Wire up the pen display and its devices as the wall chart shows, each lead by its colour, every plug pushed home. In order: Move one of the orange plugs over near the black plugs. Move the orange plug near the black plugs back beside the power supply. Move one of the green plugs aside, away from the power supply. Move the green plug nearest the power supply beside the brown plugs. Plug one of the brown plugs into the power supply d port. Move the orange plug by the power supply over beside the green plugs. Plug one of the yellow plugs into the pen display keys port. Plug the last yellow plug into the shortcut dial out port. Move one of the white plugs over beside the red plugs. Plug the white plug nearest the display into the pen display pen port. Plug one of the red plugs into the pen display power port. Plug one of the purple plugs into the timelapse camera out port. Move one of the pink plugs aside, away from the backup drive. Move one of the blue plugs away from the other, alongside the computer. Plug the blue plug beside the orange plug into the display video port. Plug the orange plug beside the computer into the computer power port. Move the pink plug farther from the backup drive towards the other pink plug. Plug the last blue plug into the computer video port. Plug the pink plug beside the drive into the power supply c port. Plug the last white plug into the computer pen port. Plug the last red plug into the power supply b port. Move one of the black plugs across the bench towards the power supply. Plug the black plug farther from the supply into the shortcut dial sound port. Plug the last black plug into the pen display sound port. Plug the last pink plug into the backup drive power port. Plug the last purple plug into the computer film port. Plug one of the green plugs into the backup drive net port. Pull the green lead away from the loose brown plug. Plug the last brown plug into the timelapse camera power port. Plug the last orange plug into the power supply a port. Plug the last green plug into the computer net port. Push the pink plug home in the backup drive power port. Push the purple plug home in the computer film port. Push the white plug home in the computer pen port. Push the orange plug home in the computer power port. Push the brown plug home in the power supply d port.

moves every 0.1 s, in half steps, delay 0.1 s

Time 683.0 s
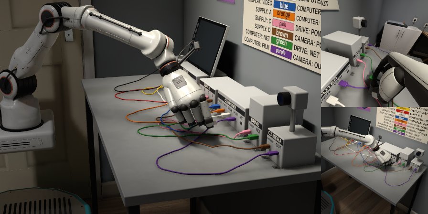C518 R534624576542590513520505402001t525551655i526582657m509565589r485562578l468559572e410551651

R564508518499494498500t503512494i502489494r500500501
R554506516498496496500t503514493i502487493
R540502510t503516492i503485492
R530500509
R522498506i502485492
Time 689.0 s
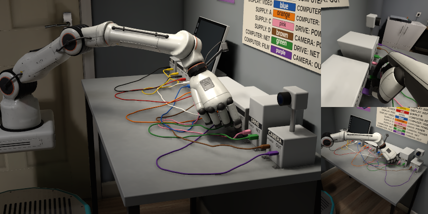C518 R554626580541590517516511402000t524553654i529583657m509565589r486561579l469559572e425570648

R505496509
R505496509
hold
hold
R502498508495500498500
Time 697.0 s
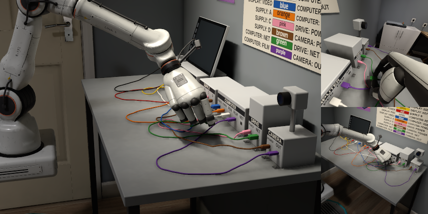C518 R534622576543589512518505402000t522552654i526582657m509564589r485562579l468559572e400531615

R493500524 B500487500
R493498524 B500488500
R494498522 B500489500
R494498519 B500490500
R494498519 B500490500
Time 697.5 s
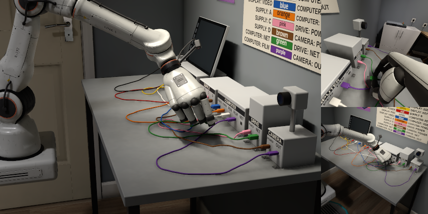C518 R534623576543589513518505402000t522552654i526582657m509564589r485562579l468559572e400531610

R494498519 B500491500
R495498516 B500492500
R496498514 B500492500
R496498514 B500493500
R495500512 B500494500
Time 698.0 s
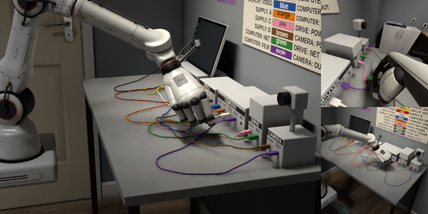C518 R534622576543589513518505402000t522552654i526582657m509564589r485562579l468559572e399530607

R497498511 B500495500
R498498508 B500495500
R497498506 B500496500
R496498505
R497498504 B500498500
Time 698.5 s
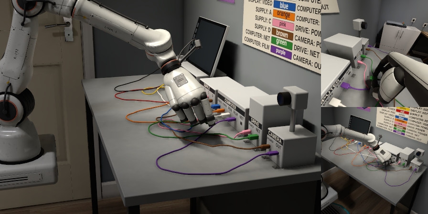C518 R534622576543589513518505402000t522552654i526582657m509564589r485562579l468559572e399530605

hold
hold
hold
R535508511498512501500
R570516521496522502500
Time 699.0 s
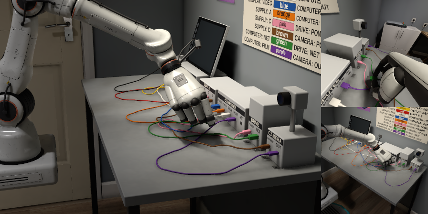C518 R537623576543589511515505401000t521552654i526582657m509564589r485562579l468559572e403531605

R573518522496518502500t502511495i502487493r500499500
R553510514498510501500t502513494i502485492
R534502509t502516493i503483491
R523502506t503518491i504481489
R513500502t503520490i504479487
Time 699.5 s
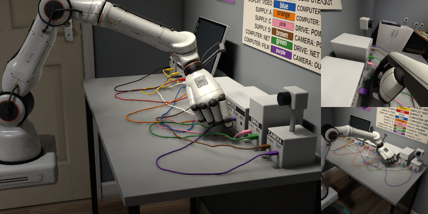C518 R551626580542590506506504400000t522552654i528582657m509564589r485561579l468559572e419538607

Rt502516492i500484490m500501499r500501499
Rt502511495i498489494m500501498l500501499
R497496499t502509496i501490494
Ri502489494m501500500l501500500
Rm500500501
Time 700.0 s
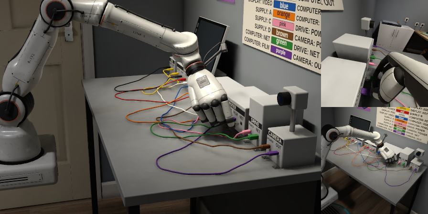C518 R551626580543590506506504400000t521552654i526582657m509565587r486562578l468560571e419538607

hold
R499498498
hold
hold
hold
R504498500
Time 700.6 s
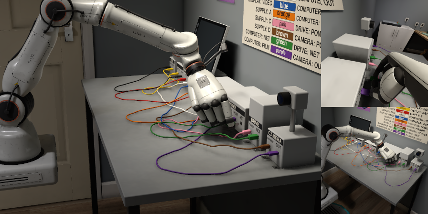C518 R551626580543590506506504400000t521551654i526582657m509565588r486562578l469560571e419538607

R509500500
R510500501
R508498502
R508498502
R506500503
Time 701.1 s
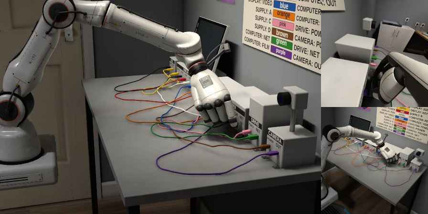C518 R554626580543590506506504400000t521551654i526582657m509565588r486562578l469560571e421540607

R504500503
R503498501499502498500t503511495i503487493m500499501r500500501l501500501
Rt503513494i503485491
Rt504516493i503483490
Rt505519491i504481488
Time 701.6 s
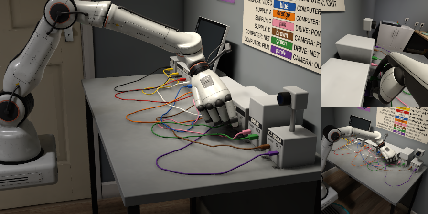C518 R554626580543590505505503400000t520552654i525582657m509564589r486562579l469560572e422540607

R505500504t505521490i505479487
R507500508
hold
Rt505520490
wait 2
R510502506
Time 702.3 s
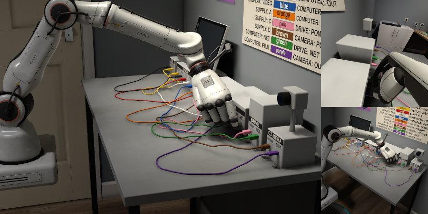C518 R555626581543590505505503400000t520552654i525582657m509564589r486562579l469560572e422540607

R513502507
R511502508
R507502508500498500500
hold
hold
R510502506
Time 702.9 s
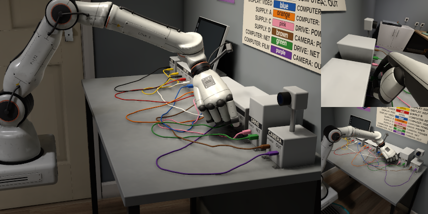C518 R555626581543590505505504400000t519553654i525582657m509564589r486562579l469560572e423541608

R514502509
R516502509
R516502509t509520490
R514502509
hold
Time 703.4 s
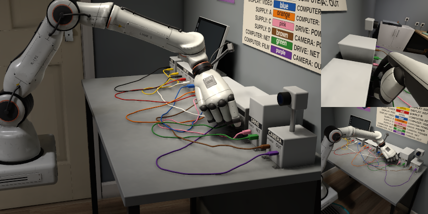C518 R557626581543590506505504400000t517553653i525583657m509564589r486562579l469560572e424541608

hold
R506500503t505510496i502488494
R500498500t499500500i500499500
R499498498t500499500i500501500
Rt500498500i500502500
Rt501498500i500502500
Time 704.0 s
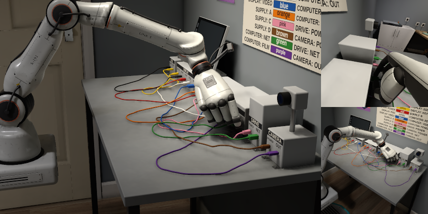C518 R557626581543590506506504400001t516552653i525585658m509564589r486562579l469560572e423541608

Rt501497500i500502500
Rt503493501i499504499m500499506r500497504l501498504
Rt506492502m500499508r500498504l500498504
Rt508492502i500502499m500500508r500497509l501497508
Rt507494502m500500508r500499506l500499505
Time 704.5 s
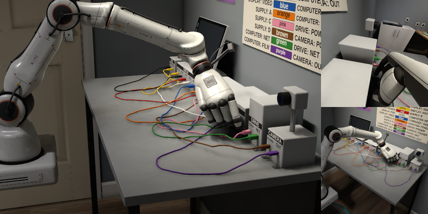C518 R557626581543590506505504400010t523545654i525589657m509563597r486559585l469557577e424541607

Rt505496502i500499500m500499507r500499503l501499503
Rt503498501r500500503l501500502
Rt501499501m500500503l501500502
Rm500500502r500500503l500500502
R496500500502498499500t499500501r500500503l500500503
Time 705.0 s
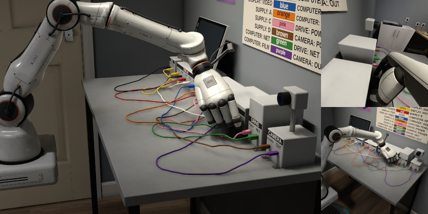C518 R557626581543590506506504400012t527542655i525589657m509562604r486558591l470556582e423541607

R484504495512494498500
R475506491519490497500t498501501r500499502
R474504489520488496500t497501500l501499501
R477502492519488497500
R480500493515490499500
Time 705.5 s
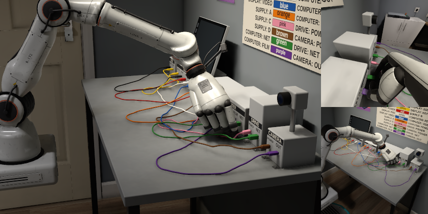C518 R552628580544587523514518403010t525544655i525589657m509561605r486557594l470555585e416537604

R486498494511494499500t499501500
Rt500501500
hold
Rt500501499
hold
Rt500504500i501496500
Rt500504500i501495500
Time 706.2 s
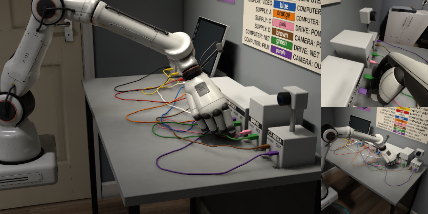C518 R550628580544585528517523404008t524545655i525589657m509561605r486557594l470555585e414536603

Rt500504500i501495500
Rt500503500i500495500
Rt500503500i500495500
Rt500503500i500495500
Rt500504500i501494500
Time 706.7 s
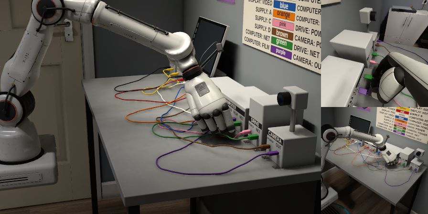C518 R550628580544585528517523404000t524551655i526581657m509561605r486557594l470555585e414536603

Rt500504500i501494500
Rt500500499i501494499
Rt501506497i501493496r500500499l500501499
R498498501t502515492i503486491m500500496r500500496l500501497
Rt503523488i504481487l501500496
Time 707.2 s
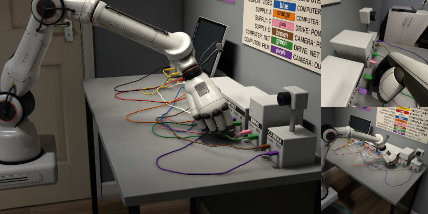C518 R550628580544585528517523404000t524552655i527575657m509561605r486557593l470556584e414536603

Rt503523488i503480487m500500495r500500496l501501496
Rm500500495r500500496l501501496
Rt503520489r500500496l501501496
Rm500500496r500501496l500501497
Rm500500496r500501496l500501497
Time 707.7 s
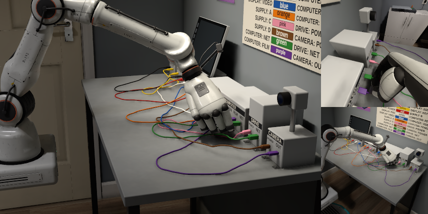C518 R550628580544585528517523404000t524556654i527573655m509562597r486557586l470557578e414536603

Rm500500496r499501496l500501497
R508496502m500500496r499501496l500501497
R511498503m500501496l500501497
R511496503r500502498
Rm500502498l500501499
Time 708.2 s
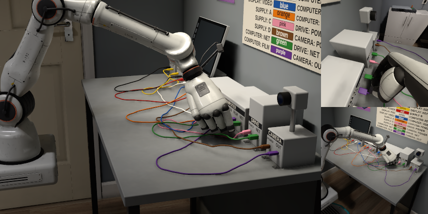C518 R550628580544585528517523404000t523556654i527574656m509562590r486558581l469559573e415536602

Rr500502499
Rr499502499
R509498504
R513498507500498500500
R515498508
R514498506
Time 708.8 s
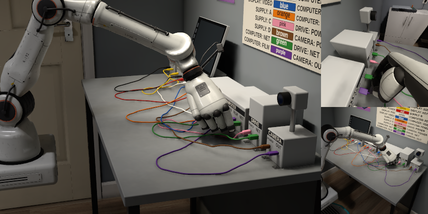C518 R551628580544585528517523404000t523556653i527574656m509564589r485561580l469560572e415536602

hold
hold
R510496506
R512496505
R512496505
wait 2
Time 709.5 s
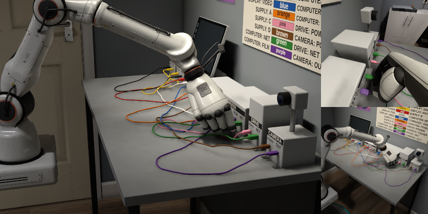C518 R552628580544585528517523404000t522556653i527574656m509564589r485561580l469560572e416537602

R506498503t505518491i504483490m500500501r500500501l501499501
R500498500t503508496i501493495m500500503r500498506l501498505
R498494501t502498500i499505500m499499508r500496512l501497509
R498490501t502494501i499510501m499498509r500498507l501497509
Rt502493501i499510501
R497494499t502494501m500500503r500500503l501499503
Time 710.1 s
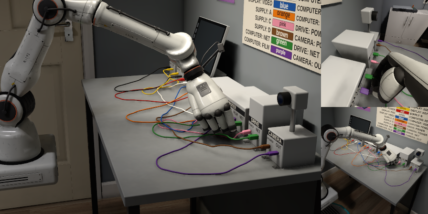C518 R552627580544585528518523404000t523553654i526582656m509562598r486558590l470556582e415536603

Ri500501500m500500503l501500502
Rt500500501i500499500m500500503
Rt500501500m500500503r500500502l500500501
Rm500500503
Rm500500503
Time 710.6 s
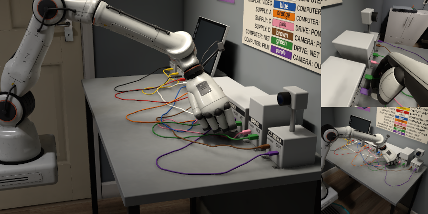C518 R551627580544585528517523404003t525549655i526585657m509562603r486557593l470555585e415536602

Rm500500503
R496498500
hold
hold
hold
R477466494491504500500t500499500i500501500
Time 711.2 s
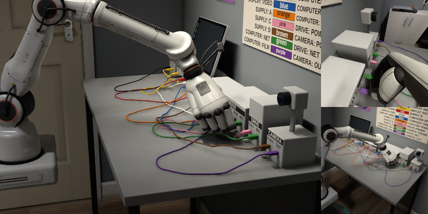C518 R551627580544585528517523404003t525549655i526585657m509562605r486557594l469555585e415536603

R452436492483510502500
R435436489475512504500
R435460481470512507500
R472482456475502504500
R512496434486492503500
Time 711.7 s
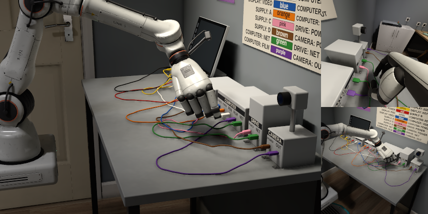C518 R538615573543590506510502401004t525548655i526586657m509562605r486557594l469555585e404532605

R542516434495488503500
R555526454498488501500
R551526472499492498500
R536518487499496498500
R520508494
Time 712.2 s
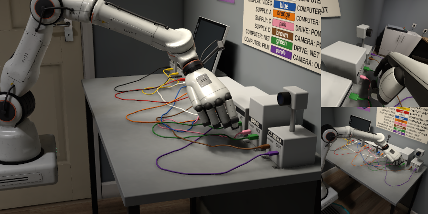C518 R551621562540591508519500402004t525548655i526586657m509562605r486557594l469555585e416537601

hold
hold
hold
hold
hold
R499498503
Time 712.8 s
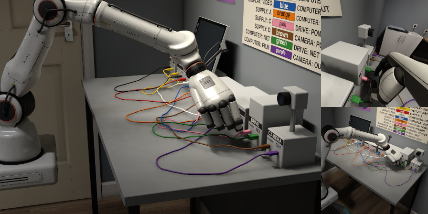C518 R552622562541591508519500402004t525548655i526586657m509562605r486557594l469555585e416537601

hold
hold
hold
R504508503491504496500
R510518506481510494500
R512522509479512495500
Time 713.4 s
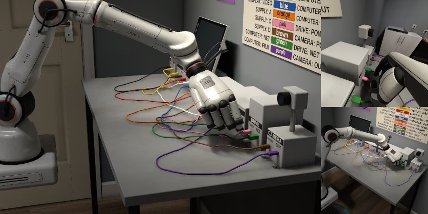C518 R553623562543590503517495402004t525548655i526586657m509562605r486557594l469555585e418538602

R513516507482510496500
R509512504486508496500
R505510504489506497500
hold
hold
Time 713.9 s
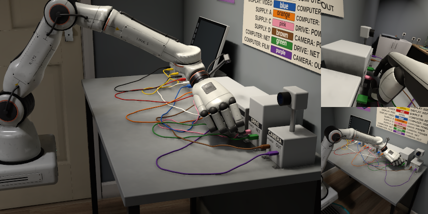C518 R555627563545588487509481402004t525548655i526586657m509562605r486557594l469555585e423541605

hold
hold
Rt500505500i500495500
hold
Ri500494500
Rt500503500i501494500
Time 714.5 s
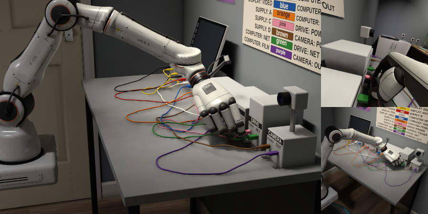C518 R555627563545588487509481402000t525553655i526581657m509562605r486557594l469555585e423541605

Rt500503500i501494500
Ri501494499
Rt500499500i500499499
Rt500504498i501495497m500500499r500500499l501500499
Rm500500497r500500498l501501497
Rm500500496r500500497
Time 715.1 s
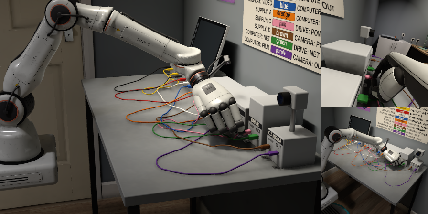C518 R555627563545588487509481402000t525554655i527577657m509562604r486557593l470556584e423541605

Rt500505498i500494498m500500496r500500496l500500496
Ri500494497m500500496r500500496l500500496
Rt501506497m500500496r500501496
R502500499t501507496i502493496m500500496r500501497l501501497
R506500499i502492496m500500496r500501497l501501497
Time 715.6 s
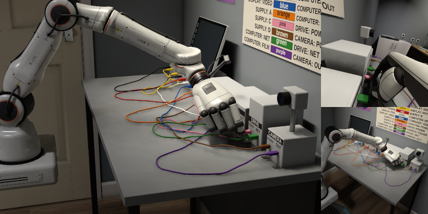C518 R555627563545588487509481402000t524554655i526576657m509562597r486558587l470556578e423541605

R511500499t501508496m500501496r500501497
Rt501509496i501491495l500501498
R510498501t501510496
Ri502490495
Rt502511495i502489494m500500501l500500501
R510498501
R513496502t502512495i502488494
R514496501t502513494i502488493
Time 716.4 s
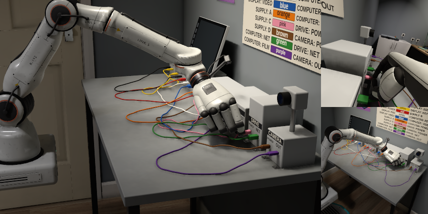C518 R556627562545588487509482402000t524554655i526576657m509563594r486559584l469558576e424541605

hold
Ri503487492l501500500
Rt503514493i503486492
hold
R513498502
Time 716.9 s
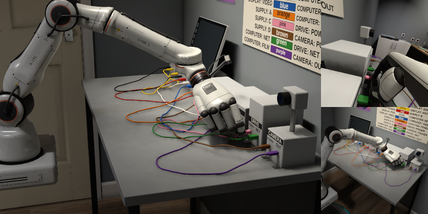C518 R556627562545588487508482402000t524554654i527576657m509563594r486559584l469558576e424541605

R505498502t502508496i501493495m500500503r500499503l501499502
R500496500t501500499i500503498l500500504
R497492499t500496500i498508499m500497507r500499509l501498507
R497490499t500495500m500498506l500498506
Rt500495501i499506501m500498505
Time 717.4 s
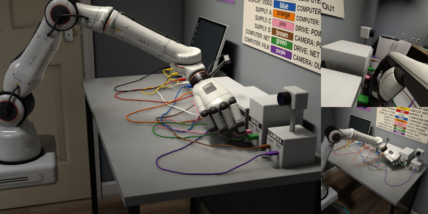C518 R556626562545588487509481402000t524552654i526581656m509561600r486557591l470556582e423541605

R497496499i500501501m499501503
Rt500499500m499501502
Rm500501502
Rt500501500
Rm500501501
R497498499
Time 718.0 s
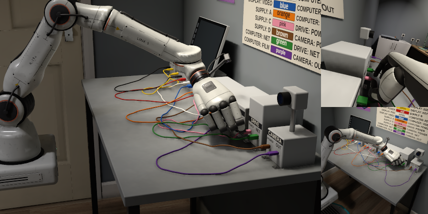C518 R555626562545588487509481402002t524549655i526584657m509562605r486557593l469555584e423541605

hold
R497498499
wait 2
R477468494505498502500t500498500i500501500
R453440489513494502500
R432434487520490503500
R425458495524488507500
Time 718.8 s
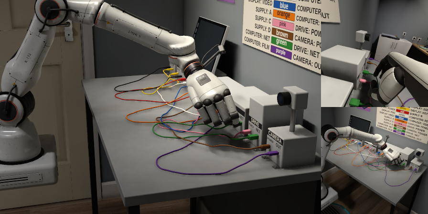C518 R547617561544590496513490401005t524548655i526585657m509562605r486557593l469555584e411535603

R446484531519490506500
R476502570511494503500
R492512595505496502500
R498512594
R512518582501498502500
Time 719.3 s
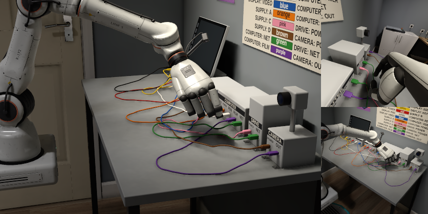C518 R539617578542590507518499402005t524548655i526585657m509562605r486557593l469555584e403531606

R526526565
R527526547
R520518533
R511506517
hold
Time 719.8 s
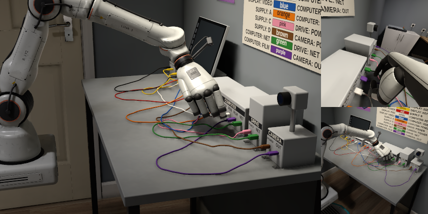C518 R545622590541591507519500402005t524548655i526585657m509562605r486557593l469555584e410534609

R497498499
hold
R500502500
R505514502504508495500
R514526504508516493500
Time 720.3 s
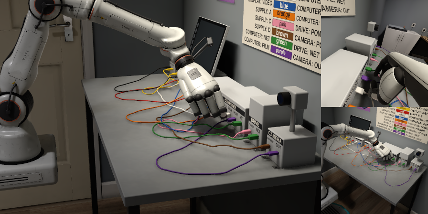C518 R545623590543590508517501401005t524548655i526585657m509562605r486557593l469555584e411534609

R514528504508514493500
R508518502506510494500
R503506501503506496500
R500500500
Ri499500499
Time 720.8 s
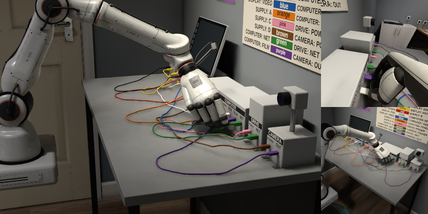C518 R548628591547588508508505400005t524548655i526585657m509562605r486557593l469555584e415536610

hold
Rt500504500i500497500
Rt500505500i500495500
hold
Rt500504500i501495500
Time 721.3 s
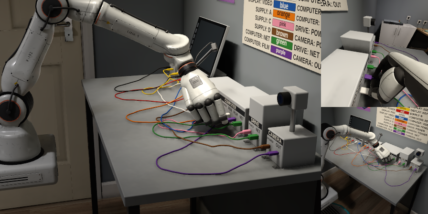C518 R548628591547588508508505400000t524551655i526582657m509562605r486557593l469555584e415536610

Ri501495500
Rt500504500i501495500
Rt500504500i500495500
Rt500501499i500499499
Rt501504497i501495497m500500498r500500499l501500499
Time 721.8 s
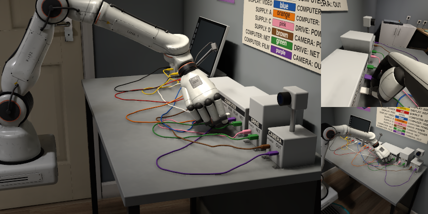C518 R548628591547588508508505400000t524554655i526577657m509562605r486557593l469555584e415536610

Rt501504497m500500497r500500497l501501498
Rt500505498i500495498m500500497l501501497
Rt500504499m500500498r500500497
hold
Rm500500499
hold
